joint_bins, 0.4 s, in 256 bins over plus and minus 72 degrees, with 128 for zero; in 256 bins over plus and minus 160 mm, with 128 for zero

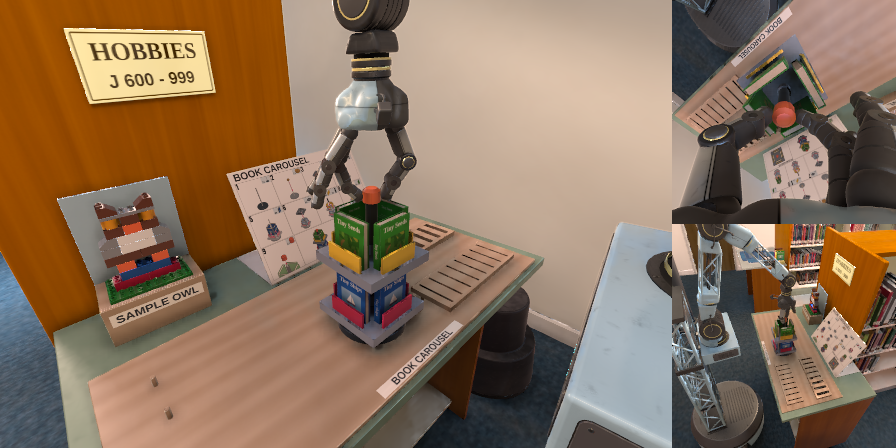R joints 3 6 4 130 -1 44 -42, 508 7 301, 0 0 -100, 72 70 0, 27, tips 0 -26 176, 30 95 176, 0 24 178, -30 103 173. Torso joints 549. Camera 182 450 499, 62 -66 -43, -74 -67 -5

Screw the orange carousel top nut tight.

127 128 128 128 128 129 133 19 128 128 128 128 128 128 128 128 128 128 128 128 128
